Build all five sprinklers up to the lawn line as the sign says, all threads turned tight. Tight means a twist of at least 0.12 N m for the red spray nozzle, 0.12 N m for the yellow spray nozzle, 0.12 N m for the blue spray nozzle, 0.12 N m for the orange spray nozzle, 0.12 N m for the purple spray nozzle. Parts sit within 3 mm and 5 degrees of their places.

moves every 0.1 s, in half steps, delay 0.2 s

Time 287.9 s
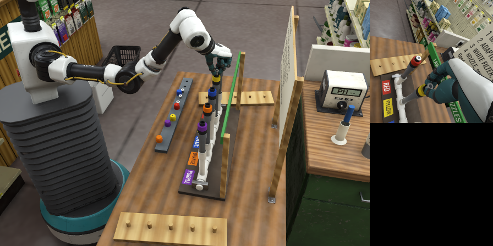C541 R523651497502600508580493559004t515538625i524558626m506557626r490541561l479541555e445654497

Rt500499500i500501500m500501500
Rt500497500i499503500m500504500
Rt500496500i500505500m500506500
Rt500486499i499513499m500513499r500500502l500500502
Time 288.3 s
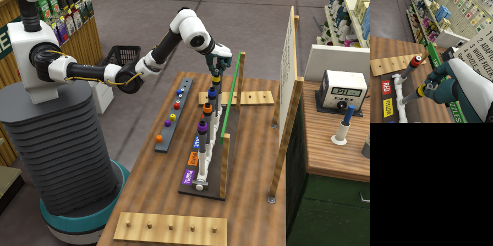C541 R523651497502600508580493559008t515536625i524560626m506559626r490541561l479541555e445654497

Rt500489499i500509499m500509499l500499503
hold
Rt500498500r500500502l500499502
Ri500499500
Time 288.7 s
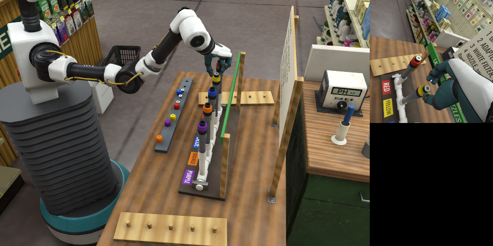C541 R523651497502600508580493559030t515524624i524570625m507570625r490541563l478540558e445654497

Rr499500502
hold
R496494502r500499501
hold
Rr500500501
hold
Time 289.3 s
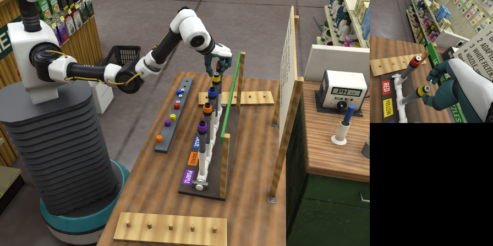C541 R523651498502600508580493559030t515524625i524569625m507570625r490540566l478539559e445653497

R496494500
R494484502
R492472508500502498500
R486468528502506496500
R481470550502510494500
